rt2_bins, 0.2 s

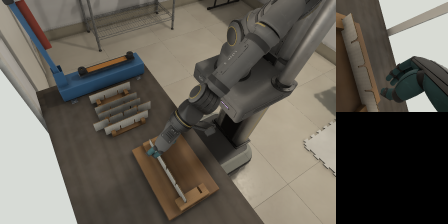R 501 173 903, 18 -32 -93, 93 35 6, 17, tips 13 25 104, 18 54 105, 3 54 105. Base. Camera 649 436 1503, -33 -49 -80, -86 51 5

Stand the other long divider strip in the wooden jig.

0 131 108 127 125 127 155 201 128 128 128 128 128 128 128 128 128 128 128 128
